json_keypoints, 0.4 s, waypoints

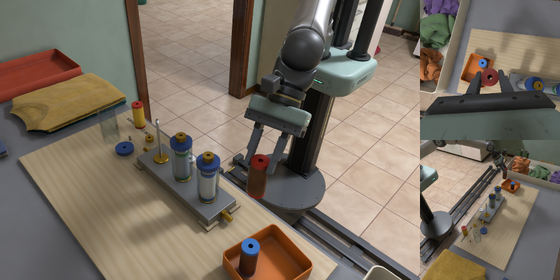R 778 350 256, 55 13 -82, 23 -97 0, 36. Base. Camera 1173 619 688, -54 -56 -63, -73 69 1
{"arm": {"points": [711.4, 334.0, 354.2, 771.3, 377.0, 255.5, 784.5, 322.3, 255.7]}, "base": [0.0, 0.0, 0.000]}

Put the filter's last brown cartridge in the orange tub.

{"arm": {"points": [711.6, 388.4, 283.6, 771.7, 429.4, 185.4, 784.2, 384.4, 185.4]}, "base": [0.0, 0.2, 0.000]}
